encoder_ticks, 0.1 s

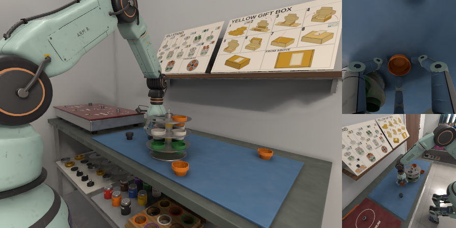R joints -19 35 91 -4 45 19, 496 175 46, 0 0 -100, 100 4 0, 61, tips 0 -39 146, 34 19 147, -33 19 146. Torso joints 230. Base. Camera -63 -448 291, 72 68 -17, 69 -72 2
1837,2446,3083,2003,2559,2261,61,0,-39,146,34,19,147,-33,19,146,230,0,0,2048

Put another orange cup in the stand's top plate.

1838,2450,3083,2003,2554,2261,61,0,-39,146,34,19,147,-33,19,146,230,0,0,2048
